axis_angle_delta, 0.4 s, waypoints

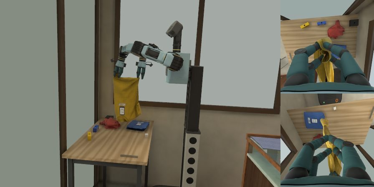R 338 -94 1294, 9 0 -100, 11 99 1, 0, tips 19 -2 131, 19 7 133, -19 21 132, -19 6 127. L 536 -89 1295, 24 -8 -97, -11 -99 5, 0, tips 19 -3 129, 19 -18 132, -19 -8 132, -19 7 128. Base. Camera 163 1735 1450, 9 -98 -16, -99 -10 4

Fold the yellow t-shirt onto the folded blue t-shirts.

right position: 0.8 2.4 0.5; rotation: 0.00 0.02 1.00 3.2; thumb: 0.0 2.7 -1.8; index: 0.0 -3.9 -3.1; middle: 0.0 -4.1 -2.5; ring: 0.0 2.7 -2.3
left position: 3.9 2.5 0.4; rotation: -0.30 -0.74 0.60 5.4; thumb: 0.0 -2.0 -1.4; index: 0.0 4.1 -2.6; middle: 0.0 3.7 -2.8; ring: 0.0 -2.8 -1.9
base: 0.0 0.0 0.0
